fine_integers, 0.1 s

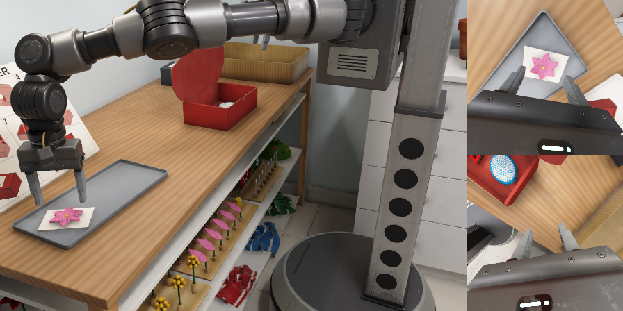R 457 -227 963, 21 0 -98, 81 -56 17, 50. L 505 703 821, 0 0 -100, 85 53 0, 76. Base. Camera -151 1227 1283, 40 -81 -44, -90 -44 -1
45662,-22708,96302,26723,14284,2770,5045,50452,70319,82138,-15224,-27449,7,7602,0,0,0

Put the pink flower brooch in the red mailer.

45665,-22719,96302,26724,14283,2773,5044,50348,70074,80012,-15343,-27382,10,7602,5,0,1
